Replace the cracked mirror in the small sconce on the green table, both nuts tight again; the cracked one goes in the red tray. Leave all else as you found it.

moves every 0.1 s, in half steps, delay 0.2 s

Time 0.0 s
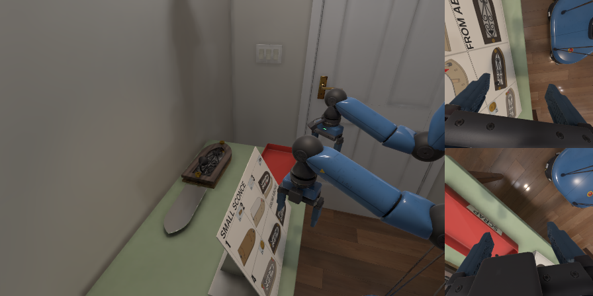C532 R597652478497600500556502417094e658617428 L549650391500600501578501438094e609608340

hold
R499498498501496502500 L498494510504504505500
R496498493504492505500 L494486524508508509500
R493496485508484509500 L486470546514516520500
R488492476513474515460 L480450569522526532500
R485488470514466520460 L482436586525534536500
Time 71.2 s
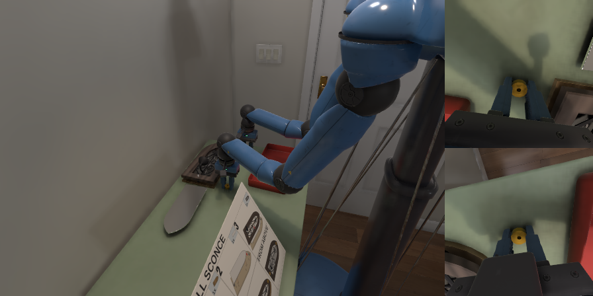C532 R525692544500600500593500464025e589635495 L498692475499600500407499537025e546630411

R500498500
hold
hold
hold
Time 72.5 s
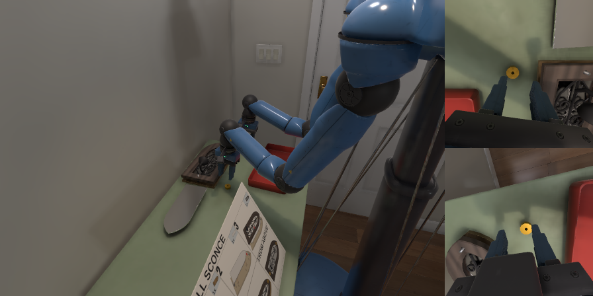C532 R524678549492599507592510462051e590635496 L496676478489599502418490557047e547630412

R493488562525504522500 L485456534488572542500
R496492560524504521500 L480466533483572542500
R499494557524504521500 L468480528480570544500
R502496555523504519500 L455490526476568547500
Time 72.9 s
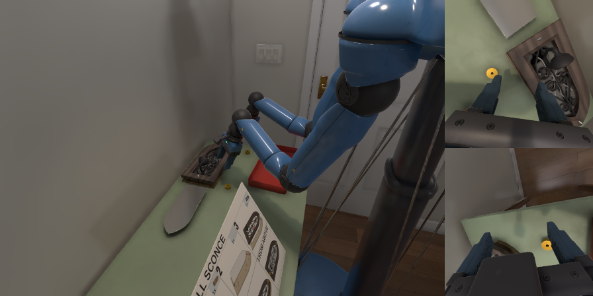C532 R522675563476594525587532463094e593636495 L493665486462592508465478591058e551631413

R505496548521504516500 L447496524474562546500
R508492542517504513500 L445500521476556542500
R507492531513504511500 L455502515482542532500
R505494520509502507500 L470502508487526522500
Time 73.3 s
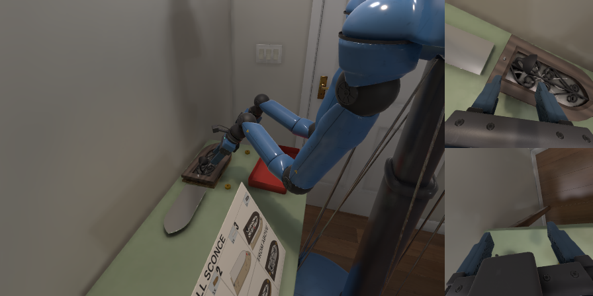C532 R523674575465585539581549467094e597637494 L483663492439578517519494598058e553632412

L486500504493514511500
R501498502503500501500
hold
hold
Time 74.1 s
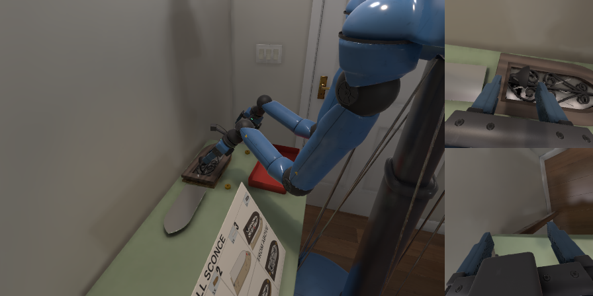C532 R524672579462581545578554469094e598637493 L477664493433571522536506593058e553632410

L465536511
L467536510
L471530510
L479522508
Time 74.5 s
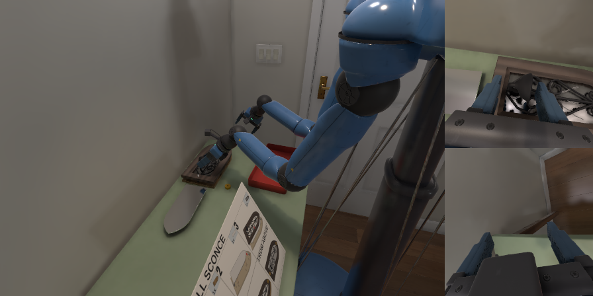C532 R524672579462581545578554469094e598637493 L470670495432570522536506593058e550630413

L486514504
L492508502
L497502502
hold
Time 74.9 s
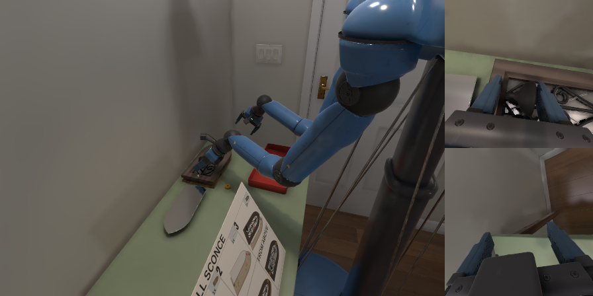C532 R524673579462581545578554469094e598637493 L465676497432570522536506593058e547628416

hold
L502500499502500499460
L500500500502500499460
L499500498500500500460
hold
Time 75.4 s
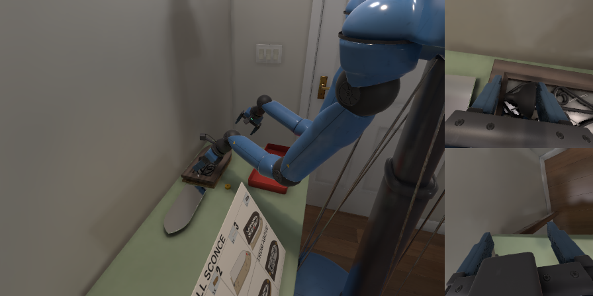C532 R524672579462581545578554469094e598637493 L465676497432570522536505593058e546628417

L502500499500500500460
L502500499500500500490
L500500500500500500490
L500496500500500500490
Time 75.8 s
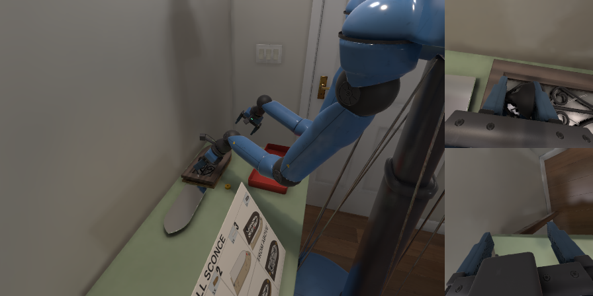C532 R524672579462581545578554469094e598637493 L465676497432570522536505593040e546628417

L500492500
L500482500
L500472500
L502468499
L501468497
L502464499
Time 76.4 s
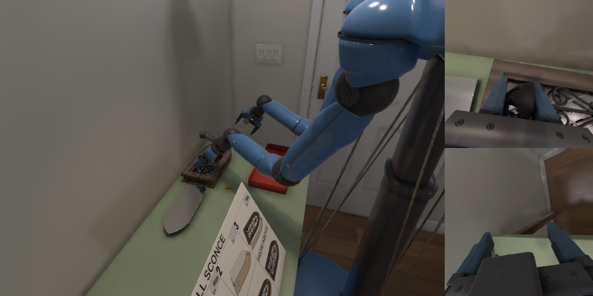C532 R524673579462581545579554469094e598637493 L465673498432570522536506593039e546628417

L502464499
L500470500
L500478500
hold
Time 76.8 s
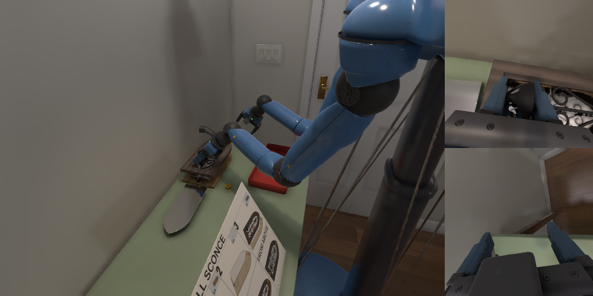C532 R524673579462581545579554469094e598637493 L465666497432570522536506593039e547628416

hold
hold
hold
L501490486503498498500
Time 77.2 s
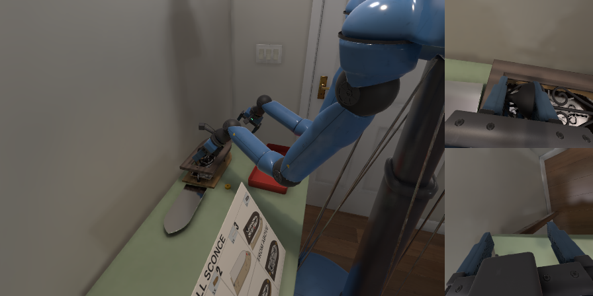C532 R524673579462581545579554469094e598637493 L465664497432570522536506593039e546628416

R501496502 L498482469503496498500
R501494502500502500500 L495470445502492499500
R501494502 L494460422500486500500
R500494500498500501500 L492456412501484502500
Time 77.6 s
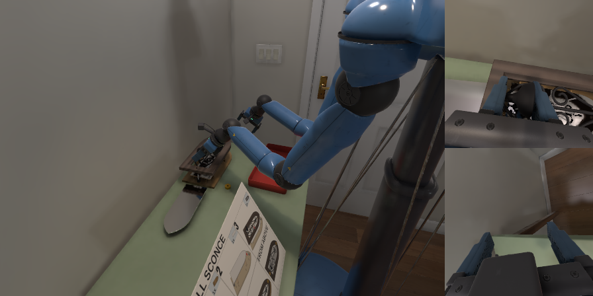C532 R524672579462581545578554469094e598637493 L464662493432571521534505594039e547629414

R501492502 L492454407503484501500
R502492503 L491452406502484499500
R501494502501502502500 L492452405500484500500
R501494502 L492452405500484500500
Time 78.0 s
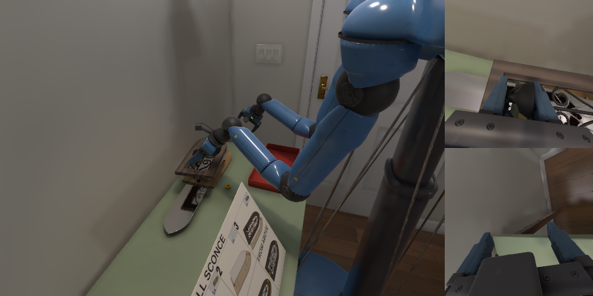C532 R524671580462581544578554468094e598637494 L463652473430570514524505597039e550633405

R501494502498500501500 L492452405502482499500
R499492503498500501500 L491452406502482499500
R499494503 L491454406500484500500
R501494502 L492452405500484500500
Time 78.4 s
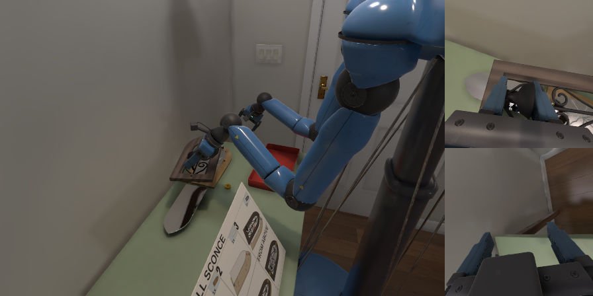C532 R524670580461581544577554468094e598637494 L461642452430571505512505599039e552635398

R501492502 L493452406500482500500
R501492502498502501500 L493452406501482502500
R500494504 L492452405503484501500
R500494504 L492452405502484499500
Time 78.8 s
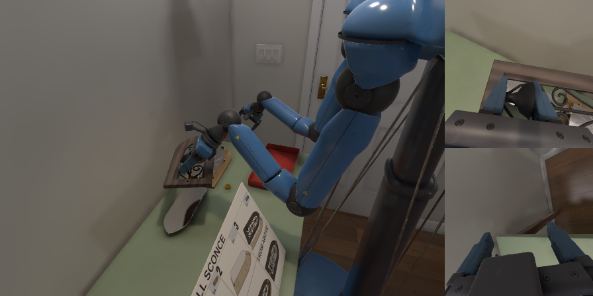C532 R524668581462581544577554467094e597637495 L460632432429571496500505600039e552636394

R501492502 L492452405500482500500
R501492502 L493454409501484502500
R501494502 L493458418501486502500
R501496502499500503500 L496466438500488500500
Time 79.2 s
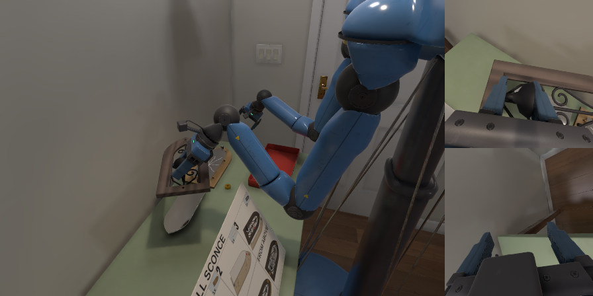C532 R524667581462581544577555466094e597637496 L458623413430571489490505599039e550636391

R501496502 L497476460502492499500
L498488480
L500494493501498502500
hold
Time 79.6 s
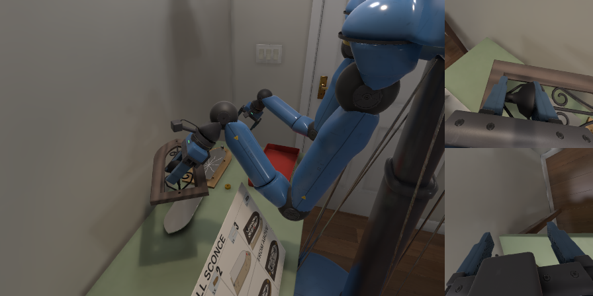C532 R524666582461581544576555466094e597636496 L457616399432571484482505598039e545635389

L501498502
hold
B501507503
L503498501503500501500 B501519509
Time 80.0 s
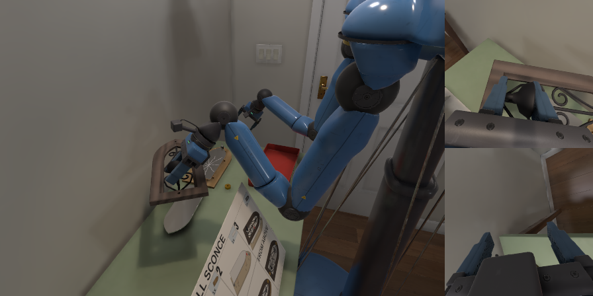C532 R524666582461581544576555466094e597636496 L457616399431571483481505598039e545635389

B501532515
L495502487 B502543521
B502551524
B502554526
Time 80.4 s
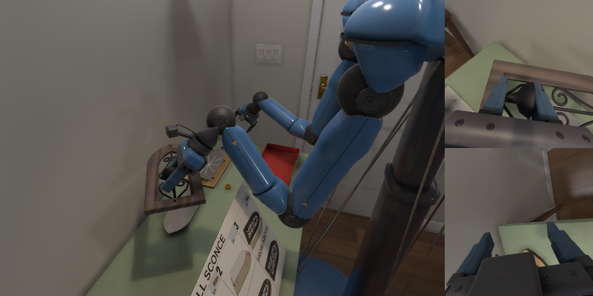C532 R515667571459581542577555468094e592636489 L455616387432570480478506597039e543635381

B502554526
B502550524
B501542520
B501532516
